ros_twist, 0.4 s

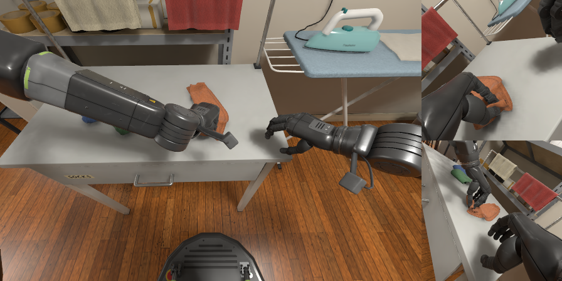R 409 -184 878, 28 27 -92, 65 65 39, 40, tips 15 19 125, 21 74 125, 4 75 125, -13 75 122, -27 77 109. L 479 -5 847, 21 -8 -98, -91 36 -22, 2, tips 15 -34 125, 22 -50 126, 9 -52 127, -13 -48 122, -28 -49 109. Base. Head 0 46. Camera 152 -2 1255, 57 0 -82, 0 -100 0

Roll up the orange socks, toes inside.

right_twist: {linear: {x: 0.000, y: 0.000, z: 0.000}, angular: {x: 0.00, y: 0.00, z: 0.00}}
right_gripper: {position: 0.040}
right_thumb: {thumb_x: 0.000, thumb_y: 0.000, thumb_z: 0.000}
right_index: {index_x: 0.000, index_y: 0.000, index_z: 0.000}
right_middle: {middle_x: 0.000, middle_y: 0.000, middle_z: 0.000}
right_ring: {ring_x: 0.000, ring_y: 0.000, ring_z: 0.000}
right_little: {little_x: 0.000, little_y: 0.000, little_z: 0.000}
left_twist: {linear: {x: -0.017, y: 0.006, z: 0.014}, angular: {x: 0.11, y: 0.24, z: 0.03}}
left_gripper: {position: 0.000}
left_thumb: {thumb_x: 0.000, thumb_y: 0.000, thumb_z: 0.000}
left_index: {index_x: 0.000, index_y: 0.000, index_z: 0.000}
left_middle: {middle_x: 0.000, middle_y: 0.000, middle_z: 0.000}
left_ring: {ring_x: 0.000, ring_y: 0.000, ring_z: 0.000}
left_little: {little_x: 0.000, little_y: 0.000, little_z: 0.000}
cmd_vel: {linear: {x: 0.000, y: 0.000}, angular: {z: 0.000}}
head: {pan: 0.00, tilt: 0.00}
